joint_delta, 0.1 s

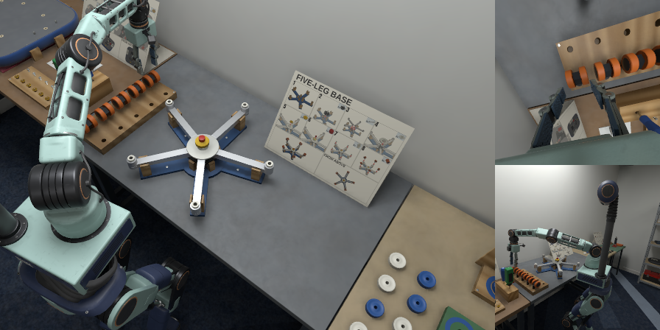R joints -33 72 -45 36 45 81 110, 681 259 130, 1 4 -100, -98 21 0, 61. Torso joints 332. Base. Camera -228 -565 1091, 55 23 -80, 43 -90 4

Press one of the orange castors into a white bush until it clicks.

R494502503513500487494500 B500500500
